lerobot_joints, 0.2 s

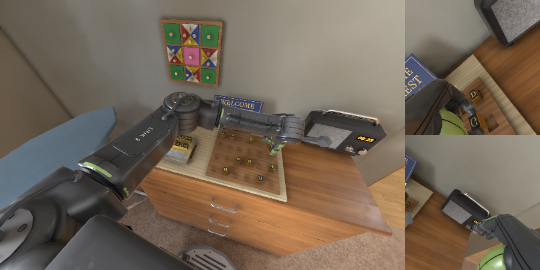R joints 116 67 -76 111 -92 96 -137, 436 -308 352, 0 0 -100, 100 0 0, 96, tips 15 -12 123, 21 106 124, 4 106 125, -13 107 122, -28 104 102. L joints 88 1 -98 76 53 -76 85, 560 -81 72, 0 0 -100, -100 -6 0, 10, tips 15 -30 124, 16 -65 126, 7 -44 65, -10 -41 58, -21 -41 52. Torso joints 411. Base. Head 24 45. Camera 98 29 537, 65 28 -71, 40 -92 0
{"right_j1.pos": 116.1, "right_j2.pos": 67.2, "right_j3.pos": -75.6, "right_j4.pos": 110.8, "right_j5.pos": -92.4, "right_j6.pos": 95.6, "right_j7.pos": -137.0, "right_grip.pos": 100, "right_thumb_x.pos": 14.9, "right_thumb_y.pos": -12.0, "right_thumb_z.pos": 123.1, "right_index_x.pos": 21.1, "right_index_y.pos": 105.6, "right_index_z.pos": 124.2, "right_middle_x.pos": 3.9, "right_middle_y.pos": 106.3, "right_middle_z.pos": 125.3, "right_ring_x.pos": -12.6, "right_ring_y.pos": 106.7, "right_ring_z.pos": 121.6, "right_little_x.pos": -28.1, "right_little_y.pos": 104.4, "right_little_z.pos": 102.2, "left_j1.pos": 87.9, "left_j2.pos": 1.1, "left_j3.pos": -97.7, "left_j4.pos": 75.7, "left_j5.pos": 52.7, "left_j6.pos": -76.4, "left_j7.pos": 85.4, "left_grip.pos": 10, "left_thumb_x.pos": 15.3, "left_thumb_y.pos": -30.1, "left_thumb_z.pos": 123.9, "left_index_x.pos": 15.5, "left_index_y.pos": -65.0, "left_index_z.pos": 125.5, "left_middle_x.pos": 6.9, "left_middle_y.pos": -44.3, "left_middle_z.pos": 65.1, "left_ring_x.pos": -9.5, "left_ring_y.pos": -40.8, "left_ring_z.pos": 57.5, "left_little_x.pos": -21.4, "left_little_y.pos": -40.5, "left_little_z.pos": 52.5, "t1.pos": 410.7, "forward.pos": 0.0, "left.pos": 0.0, "turn_left.pos": 0.0, "pan.pos": 23.5, "tilt.pos": 44.9}

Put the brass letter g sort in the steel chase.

{"right_j1.pos": 116.2, "right_j2.pos": 67.1, "right_j3.pos": -75.6, "right_j4.pos": 110.7, "right_j5.pos": -92.4, "right_j6.pos": 95.7, "right_j7.pos": -137.0, "right_grip.pos": 100, "right_thumb_x.pos": 14.9, "right_thumb_y.pos": -12.0, "right_thumb_z.pos": 123.1, "right_index_x.pos": 21.1, "right_index_y.pos": 105.6, "right_index_z.pos": 124.2, "right_middle_x.pos": 3.9, "right_middle_y.pos": 106.3, "right_middle_z.pos": 125.3, "right_ring_x.pos": -12.6, "right_ring_y.pos": 106.7, "right_ring_z.pos": 121.6, "right_little_x.pos": -28.2, "right_little_y.pos": 104.3, "right_little_z.pos": 102.2, "left_j1.pos": 88.9, "left_j2.pos": 8.9, "left_j3.pos": -96.9, "left_j4.pos": 84.6, "left_j5.pos": 53.4, "left_j6.pos": -71.1, "left_j7.pos": 77.2, "left_grip.pos": 0, "left_thumb_x.pos": 16.2, "left_thumb_y.pos": -45.3, "left_thumb_z.pos": 119.4, "left_index_x.pos": 17.3, "left_index_y.pos": -48.8, "left_index_z.pos": 120.4, "left_middle_x.pos": 6.8, "left_middle_y.pos": -44.2, "left_middle_z.pos": 63.5, "left_ring_x.pos": -10.1, "left_ring_y.pos": -41.3, "left_ring_z.pos": 56.9, "left_little_x.pos": -21.2, "left_little_y.pos": -40.7, "left_little_z.pos": 51.9, "t1.pos": 410.5, "forward.pos": 0.1, "left.pos": -0.2, "turn_left.pos": 0.0, "pan.pos": 23.5, "tilt.pos": 44.9}
